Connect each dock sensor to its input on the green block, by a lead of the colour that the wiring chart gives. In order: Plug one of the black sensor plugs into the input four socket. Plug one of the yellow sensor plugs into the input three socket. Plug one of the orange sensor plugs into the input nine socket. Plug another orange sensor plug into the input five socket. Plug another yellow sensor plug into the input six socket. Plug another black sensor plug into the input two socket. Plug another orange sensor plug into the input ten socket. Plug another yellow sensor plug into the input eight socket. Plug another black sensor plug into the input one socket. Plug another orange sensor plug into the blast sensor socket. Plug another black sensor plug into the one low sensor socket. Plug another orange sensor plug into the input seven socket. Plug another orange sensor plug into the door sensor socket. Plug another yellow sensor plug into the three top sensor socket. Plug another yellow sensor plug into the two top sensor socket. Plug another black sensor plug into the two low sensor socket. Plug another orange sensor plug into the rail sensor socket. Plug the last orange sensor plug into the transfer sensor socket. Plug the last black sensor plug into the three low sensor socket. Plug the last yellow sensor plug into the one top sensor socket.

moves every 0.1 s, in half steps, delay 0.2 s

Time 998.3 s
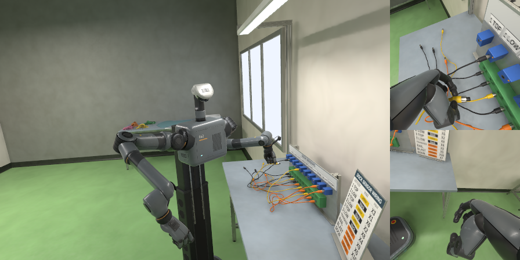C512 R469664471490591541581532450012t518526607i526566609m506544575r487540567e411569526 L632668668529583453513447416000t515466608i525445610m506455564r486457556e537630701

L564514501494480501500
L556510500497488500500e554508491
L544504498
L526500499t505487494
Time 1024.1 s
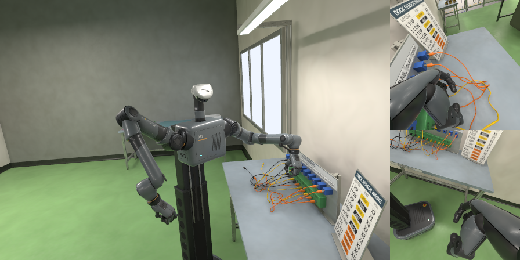C512 R446670523476591535593532480012t518526607i526566609m506544575r487540567e412542547 L633665611464590523476467591013t518474608i526433608m506456575r487459567e591621694

R496498507 B441502465
B437502463
L502500501 B435502463
B436502463
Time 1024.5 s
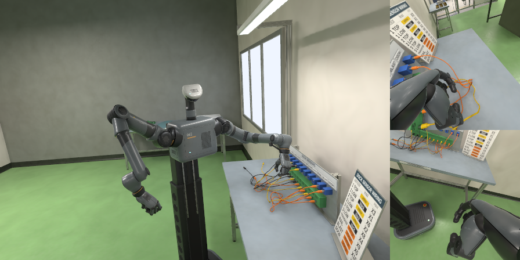C512 R422669548480591537590532471012t518526607i526566609m506544575r487540567e392542574 L617664617466591526485468593013t518474608i526433608m506456575r487459567e585621702

B439502464
B445502468
B453501472
B464501479
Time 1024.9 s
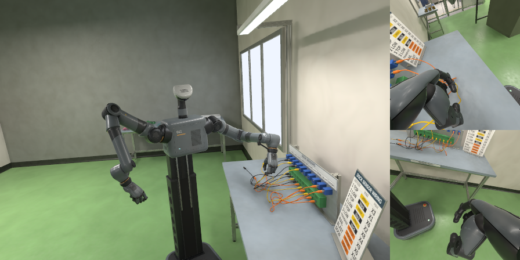C512 R399669580485591539586531461012t518526607i526566609m506544575r487540567e372542609 L600664627469591529495468595013t518474608i526433608m506456575r487459567e577621715

B475501486
R505502491 L504504495 B486500493
B496500501
B501500506
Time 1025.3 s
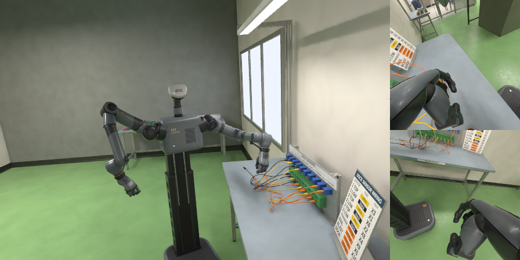C512 R386669601488591539583531454012t518526607i526566609m506544575r487540567e361542631 L590664633472591531502468595013t518474608i526433608m506456575r487459567e574621722

B503500511
B503500517
B504500523
L501498503 B504500529
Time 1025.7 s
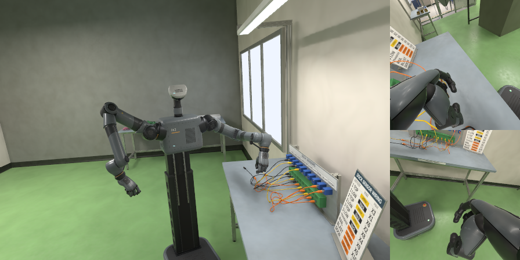C512 R388669599487591540584531456012t518526607i526566609m506544575r487540567e362542630 L591664635471591531501468595013t518474608i526433608m506456575r487459567e573621725

B505500535
L502500501 B506501541
R504500497 B508501545
B508501550
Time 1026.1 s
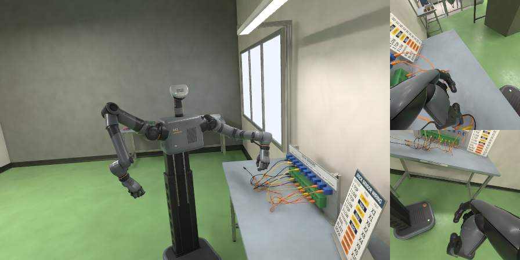C512 R396669592484591538588531463012t518526607i526566609m506544575r487540567e368542620 L596664645469591528493468594013t518474608i526433608m506456575r487459567e570621733

B509501554
B509501559
B510501563
B510501567
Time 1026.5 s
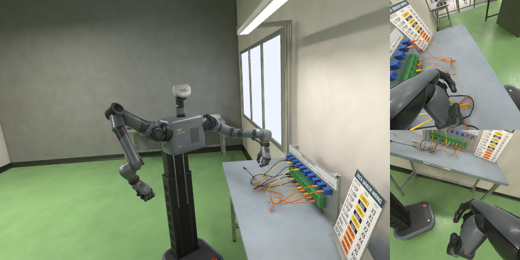C512 R413669580478591536592531477012t518526607i526566609m506544575r487540567e380542604 L602664663465591523478468592013t518474608i526433608m506456575r487459567e563621745

B511501571
L501500501 B512501574
B512501576
B512501578
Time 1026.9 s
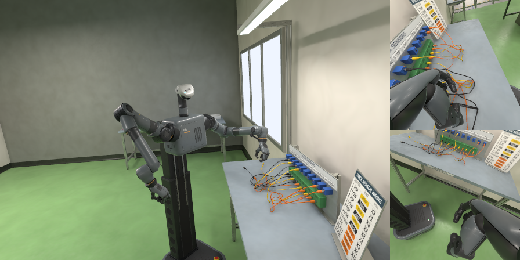C512 R437669568471591530595531496012t518526607i526566609m506544575r487540567e401542585 L606664688461591516460468586013t518474608i526433608m506456575r487459567e551621761

B513501581
B513501583
B513502584
B513502585
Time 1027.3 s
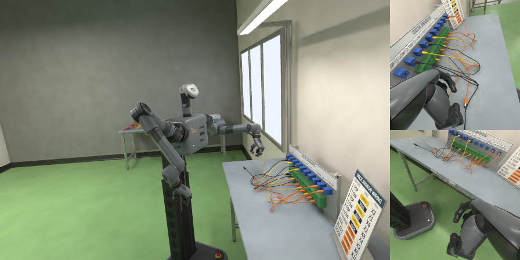C512 R469669561465591523593531519012t518526607i526566609m506544575r487540567e429542568 L604664717458591506441468574013t518474608i526433608m506456575r487459567e534621775

B513502585
B513502584
L498500501 B513502584
B513502583
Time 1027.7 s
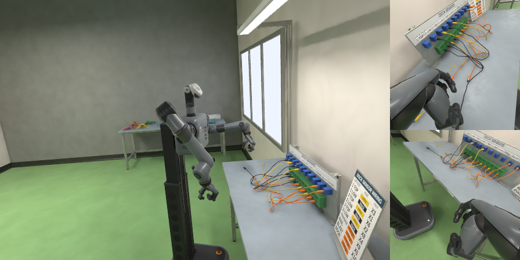C512 R504669562460591513585532542012t518526607i526566609m506544575r487540567e464542559 L594664748458591495424468556013t518474608i526433608m506456575r487459567e511621786

B513502581
B512502579
B512502578
B511502576
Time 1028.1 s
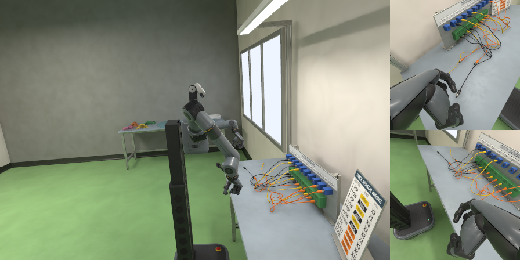C512 R537669572458591502572532562012t518526607i526566609m506544575r487540567e499542559 L577664775461591484412468535013t518474608i526433608m506456575r487459567e487621790

B511502572
B510502568
L500500500 B510502565
B509502562
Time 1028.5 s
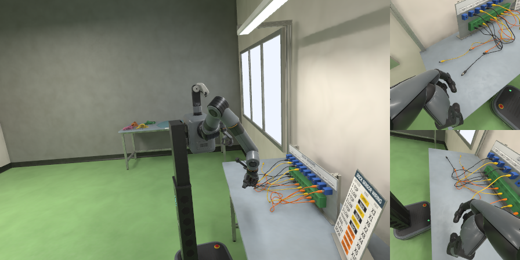C512 R564669588459591492555532577012t518526607i526566609m506544575r487540567e530542566 L556664794466591475406468514013t518474608i526433608m506456575r487459567e465621788

B509502558
B508502553
B507502548
B506502543
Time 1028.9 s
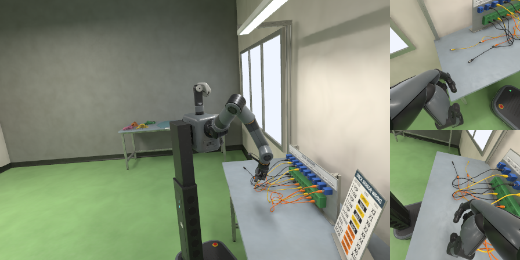C512 R583669605461591485539532586012t518526607i526566609m506544575r487540567e554542577 L536664807471591469405468495013t518474608i526433608m506456575r487459567e447621783

L501500498 B505502538
B504502533
B504502528
B503502523
